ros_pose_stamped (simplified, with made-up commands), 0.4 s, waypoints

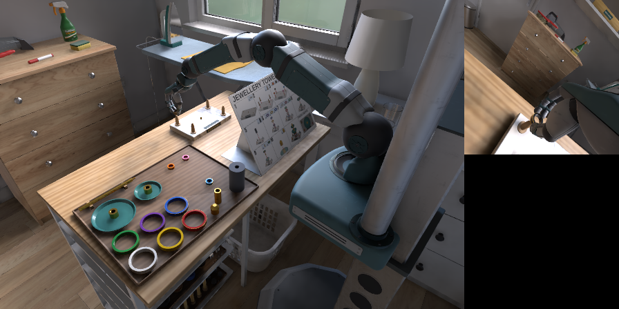R 809 53 916, -1 0 -100, 100 5 -1, 18, tips 15 30 124, 24 63 126, 7 64 125. Base. Camera -139 668 1534, 56 -56 -61, -71 -71 0
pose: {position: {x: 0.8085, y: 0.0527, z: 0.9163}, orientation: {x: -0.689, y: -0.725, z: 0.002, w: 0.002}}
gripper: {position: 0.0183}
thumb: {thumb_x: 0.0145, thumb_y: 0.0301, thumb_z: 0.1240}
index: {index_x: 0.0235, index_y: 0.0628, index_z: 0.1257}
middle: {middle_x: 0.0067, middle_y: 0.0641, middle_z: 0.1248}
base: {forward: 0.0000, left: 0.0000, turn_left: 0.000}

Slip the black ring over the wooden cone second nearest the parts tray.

pose: {position: {x: 0.8081, y: 0.0519, z: 0.9106}, orientation: {x: -0.696, y: -0.718, z: -0.011, w: -0.001}}
gripper: {position: 0.0039}
thumb: {thumb_x: 0.0160, thumb_y: 0.0382, thumb_z: 0.1215}
index: {index_x: 0.0226, index_y: 0.0574, index_z: 0.1243}
middle: {middle_x: 0.0065, middle_y: 0.0609, middle_z: 0.1230}
